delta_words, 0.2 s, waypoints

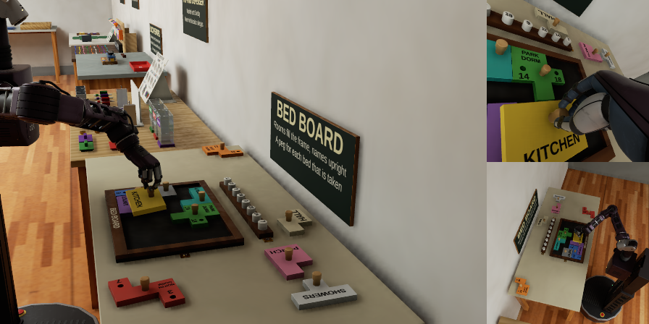R -259 529 1383, 0 100 1, 91 1 -43, 10, tips 13 29 106, 20 53 105, 2 52 103, -8 34 53, -17 33 49. Base. Camera 641, 0 32 95, 100 0 0

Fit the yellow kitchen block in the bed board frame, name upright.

R up 1 away 2 tipaway 0 close 10t501518494i499491497m501492496r500500500l500500500 B501479475
